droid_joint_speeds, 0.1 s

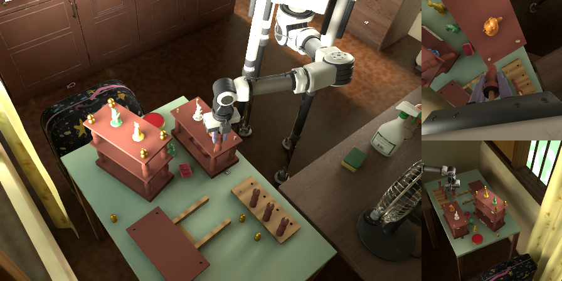R joints -38 108 93 101 -107 -84 -99, 733 -119 245, 0 0 -100, -61 79 0, 24. Torso joints 665. Base. Camera 1531 67 1276, -59 -16 -79, -33 94 5

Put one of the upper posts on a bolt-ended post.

[0.00, -0.01, 0.00, 0.04, 0.03, 0.01, -0.04, 1.00, 0.001, 0.000, 0.000, 0.00]
